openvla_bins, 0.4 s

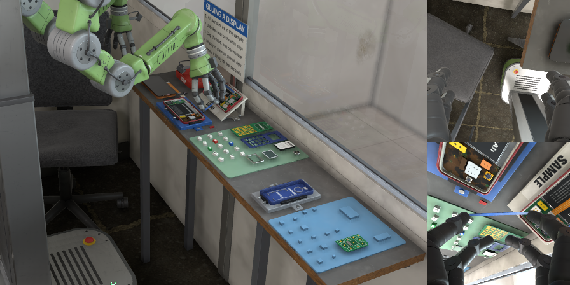R 2 -131 2019, 33 90 29, 46 -42 78, 78, tips 19 -47 146, 18 48 147, -18 17 143, -18 -16 143. L -336 -320 2317, -5 87 49, 57 43 -70, 126, tips 18 74 147, 18 -74 147, -18 -74 147, -18 74 147. Base. Camera 961, 5 -87 -49

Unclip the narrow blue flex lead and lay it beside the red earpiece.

143 143 117 124 179 157 128 128 128 128 128 128 128 128 128 128 128 128 128 128 128 128 128 128 128 255 128 128 128 128 128 128 128 128 128 128 128 128 128 128 128
